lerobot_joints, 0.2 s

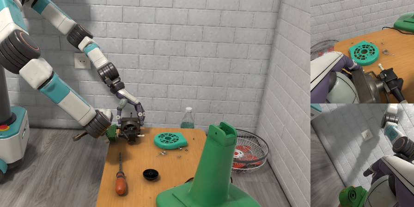R joints 66 71 -86 73 -11 63 25, 491 -349 327, 31 44 -84, -13 90 42, 53, tips 15 -2 122, 16 96 121, 6 36 87, -9 31 78, -18 33 70. L joints 78 -11 -89 59 23 -44 90, 598 -304 332, -14 -45 -88, -98 16 7, 73, tips 12 -8 123, 21 -98 121, 5 -95 123, -12 -95 120, -28 -91 104. Torso joints 8. Camera 435 -1469 951, 20 89 -41, 98 -20 4
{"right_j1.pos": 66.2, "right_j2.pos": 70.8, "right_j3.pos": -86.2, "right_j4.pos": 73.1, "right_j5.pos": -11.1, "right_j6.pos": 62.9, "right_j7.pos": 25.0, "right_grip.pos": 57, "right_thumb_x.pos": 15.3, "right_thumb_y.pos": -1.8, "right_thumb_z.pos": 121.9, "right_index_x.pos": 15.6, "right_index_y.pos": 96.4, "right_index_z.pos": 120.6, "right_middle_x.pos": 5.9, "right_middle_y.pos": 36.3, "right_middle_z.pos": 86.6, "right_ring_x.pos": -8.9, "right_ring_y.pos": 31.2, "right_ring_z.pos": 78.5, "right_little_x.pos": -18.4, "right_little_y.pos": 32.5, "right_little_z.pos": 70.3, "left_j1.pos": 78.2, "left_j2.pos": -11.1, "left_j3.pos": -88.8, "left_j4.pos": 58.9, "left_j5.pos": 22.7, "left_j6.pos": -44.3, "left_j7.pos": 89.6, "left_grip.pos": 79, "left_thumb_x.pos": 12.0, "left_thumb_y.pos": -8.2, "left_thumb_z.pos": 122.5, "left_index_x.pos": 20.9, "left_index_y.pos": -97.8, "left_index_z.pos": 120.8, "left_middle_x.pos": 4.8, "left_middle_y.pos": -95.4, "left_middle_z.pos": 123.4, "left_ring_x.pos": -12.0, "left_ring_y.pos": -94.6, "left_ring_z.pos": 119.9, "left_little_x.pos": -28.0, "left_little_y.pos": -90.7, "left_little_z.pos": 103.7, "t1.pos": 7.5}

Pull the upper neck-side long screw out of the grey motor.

{"right_j1.pos": 65.8, "right_j2.pos": 69.8, "right_j3.pos": -86.1, "right_j4.pos": 71.9, "right_j5.pos": -11.1, "right_j6.pos": 62.9, "right_j7.pos": 24.6, "right_grip.pos": 43, "right_thumb_x.pos": 15.3, "right_thumb_y.pos": 9.2, "right_thumb_z.pos": 121.9, "right_index_x.pos": 15.6, "right_index_y.pos": 88.4, "right_index_z.pos": 122.6, "right_middle_x.pos": 5.8, "right_middle_y.pos": 36.4, "right_middle_z.pos": 85.9, "right_ring_x.pos": -8.9, "right_ring_y.pos": 31.0, "right_ring_z.pos": 77.6, "right_little_x.pos": -17.7, "right_little_y.pos": 32.6, "right_little_z.pos": 70.1, "left_j1.pos": 78.1, "left_j2.pos": -11.3, "left_j3.pos": -88.9, "left_j4.pos": 58.6, "left_j5.pos": 22.6, "left_j6.pos": -44.3, "left_j7.pos": 89.6, "left_grip.pos": 62, "left_thumb_x.pos": 15.5, "left_thumb_y.pos": -53.1, "left_thumb_z.pos": 107.6, "left_index_x.pos": 19.9, "left_index_y.pos": -71.4, "left_index_z.pos": 123.7, "left_middle_x.pos": 6.0, "left_middle_y.pos": -76.4, "left_middle_z.pos": 122.4, "left_ring_x.pos": -13.0, "left_ring_y.pos": -89.4, "left_ring_z.pos": 120.8, "left_little_x.pos": -28.0, "left_little_y.pos": -90.8, "left_little_z.pos": 104.0, "t1.pos": 7.4}
